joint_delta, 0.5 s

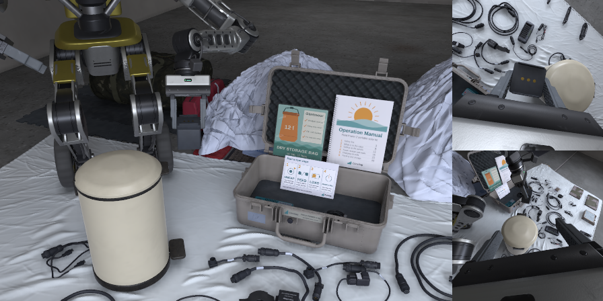R joints 30 41 -16 114 -86 82 -62, 422 -124 616, 13 82 -56, 94 8 34, 110. L joints 28 47 -42 117 37 -77 40, 461 202 448, 48 -12 -87, -17 -98 4, 59. Torso joints 13. Camera 1439 43 902, -85 22 -47, 26 97 -1

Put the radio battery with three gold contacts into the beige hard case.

R500500500501500500500500 L325682581503470671621490
